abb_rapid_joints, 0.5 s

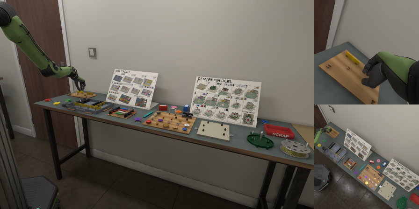R joints 21 20 64 -48 27, 599 -385 68, 6 -5 -100, 88 -48 8, 15, tips 15 32 124, 24 62 126, 7 62 125, -10 40 66. Torso joints 846. Base. Camera -1020 -708 455, 92 -23 -32, -23 -97 3
MoveAbsJ [21.0,20.0,63.7,-48.1,27.2], vmax, fine, tool0;
g_MoveTo 14.8;
Set_thumb [14.6,31.9,124.4];
Set_index [23.9,61.7,125.6];
Set_middle [6.7,61.7,125.1];
Set_ring [-10.0,40.3,66.2];
Set_torso [846.0];
Set_base [0.0,0.0,0.0];

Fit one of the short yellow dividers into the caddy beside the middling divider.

MoveAbsJ [22.1,19.8,61.4,-47.1,26.8], vmax, fine, tool0;
g_MoveTo 15.2;
Set_thumb [14.7,31.3,124.4];
Set_index [23.8,61.1,125.6];
Set_middle [6.7,61.3,125.1];
Set_ring [-10.1,40.6,65.6];
Set_base [24.5,0.0,-1.0];
